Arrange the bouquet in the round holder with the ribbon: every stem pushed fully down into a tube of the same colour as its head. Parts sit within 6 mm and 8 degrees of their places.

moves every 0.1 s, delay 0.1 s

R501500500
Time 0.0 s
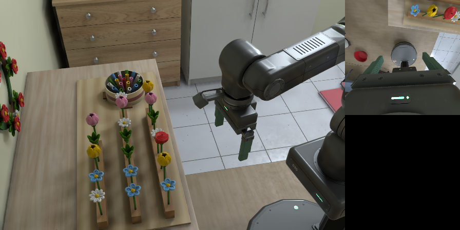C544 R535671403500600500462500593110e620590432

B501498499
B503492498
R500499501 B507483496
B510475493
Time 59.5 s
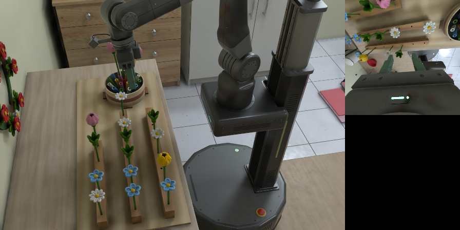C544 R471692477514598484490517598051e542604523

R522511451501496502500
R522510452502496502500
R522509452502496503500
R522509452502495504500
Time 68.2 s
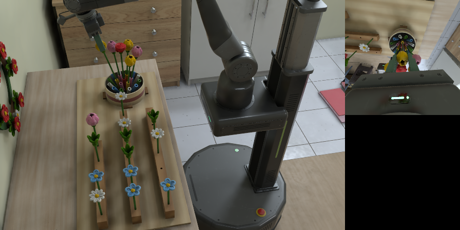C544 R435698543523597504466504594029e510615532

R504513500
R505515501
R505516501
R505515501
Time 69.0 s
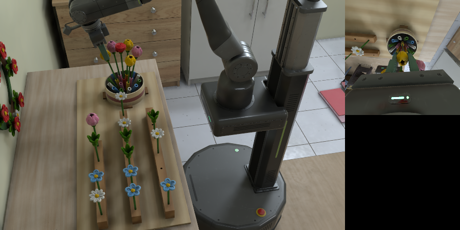C544 R437708543523597504466504594029e509615532

R502504500500500500500
hold
hold
R501499500500500500500
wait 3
R501499500500500500515
hold
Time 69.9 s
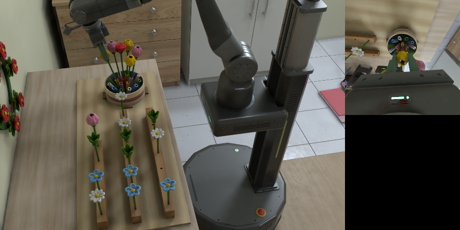C544 R437708543523597504466504594029e509615532

hold
hold
hold
R500493500
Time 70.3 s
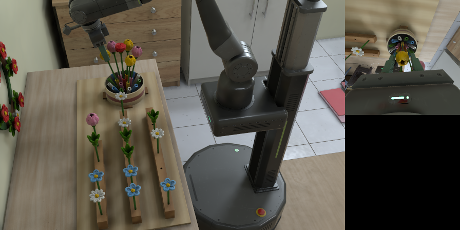C544 R437708543523597504466504594044e509615532

R499485500
R497478499
R496475498500500500507
R496479493
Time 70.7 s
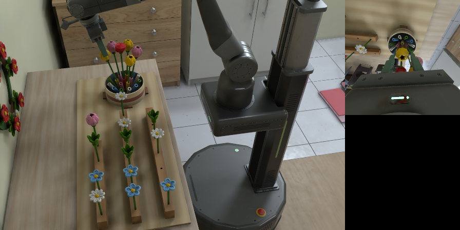C544 R435699543523597504466504594044e510614532

R497485485
R498490471
R499493458
R500497450
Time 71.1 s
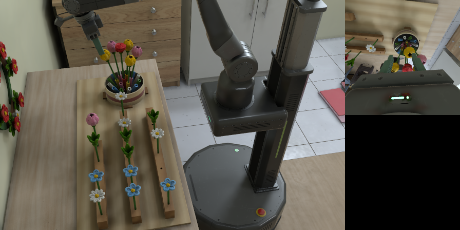C544 R434695531523597505466503594051e510614528

R501501448
R502504448
R503506448
R503508448
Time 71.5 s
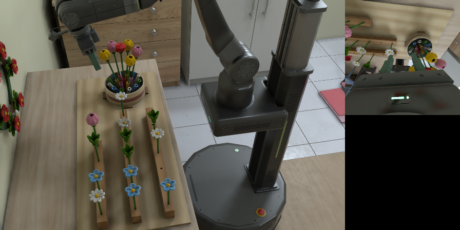C544 R434696509523597505466503594051e510616519

R503508448499501501500
R504508448499504503500
R504508448499506506500
R502507449499509508500
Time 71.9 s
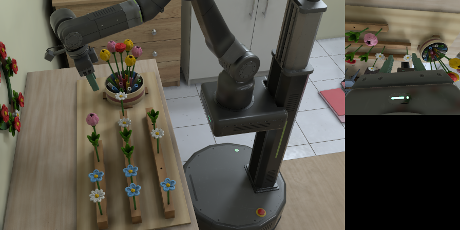C544 R436700486519598504471502596051e510618510

R501506450499511510500
R501506458499511511500
R501505468499510510500
R500505480499508507500
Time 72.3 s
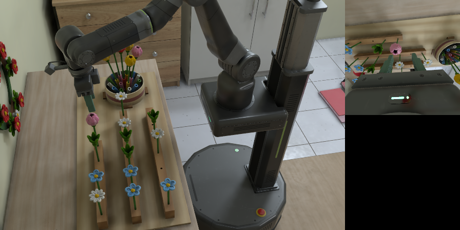C544 R436703467505600501486500599051e514618504

R500506490499506505500
R500504497499503503500
hold
hold
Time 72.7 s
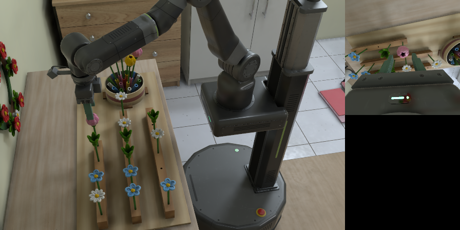C544 R436705464500600500491500600051e515618503

hold
hold
hold
R500500502
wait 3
R501505502
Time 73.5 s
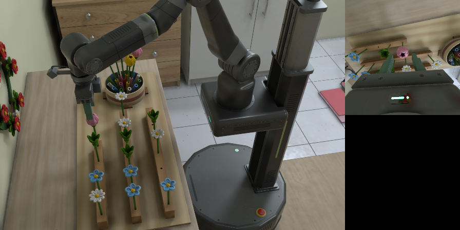C544 R435705464500600500491500600051e515618503

R501512502
R501518501
R501520501
R501516501
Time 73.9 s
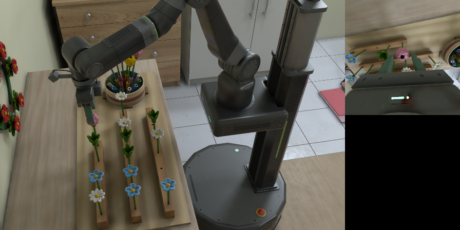C544 R435711465500600500491500600051e513619502

R501511501
R501505501
R501501501
hold
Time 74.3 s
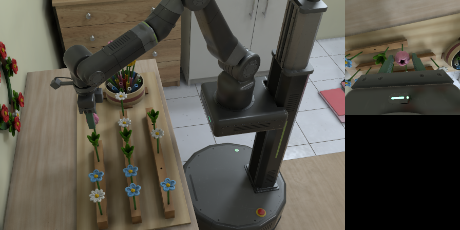C544 R435715465500600500491500600051e513620501

R501499501500500500476
hold
hold
hold
hold
